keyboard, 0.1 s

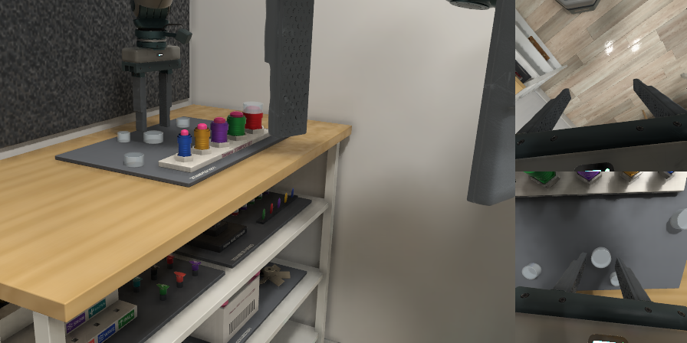R -220 291 1249, 0 100 0, -60 0 -80, 58. L 65 74 298, 0 100 0, 62 0 -79, 128. Base. Camera 341, 1 30 95, 100 -3 0

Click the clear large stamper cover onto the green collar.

R> f4
